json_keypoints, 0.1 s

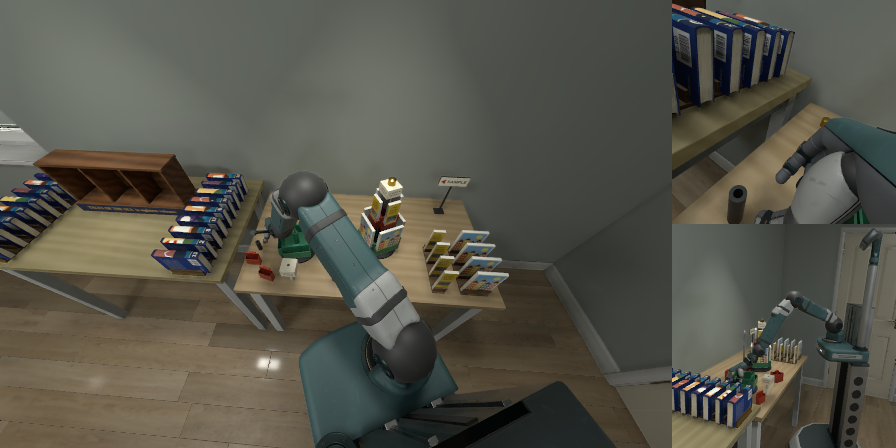R 665 253 86, 8 44 -89, 98 -19 0, 20, tips 15 20 124, 16 67 125, 6 43 73. Base. Head -19 50. Camera 13 148 873, 60 -21 -77, -32 -95 0
{"arm": {"points": [654.5, 200.1, 193.7, 645.0, 256.8, 86.5, 684.1, 249.2, 86.4], "thumb": [15.2, 20.3, 124.2], "index": [15.6, 67.3, 124.9], "middle": [5.9, 43.0, 73.4]}, "base": [0.0, 0.0, 0.000], "head": [-0.327, 0.878]}

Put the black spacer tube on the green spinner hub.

{"arm": {"points": [653.9, 199.3, 193.7, 647.6, 255.4, 86.5, 681.0, 248.9, 86.5], "thumb": [15.4, 24.9, 123.5], "index": [15.5, 66.7, 124.7], "middle": [5.9, 43.2, 74.1]}, "base": [-0.1, 0.0, 0.000], "head": [-0.328, 0.878]}
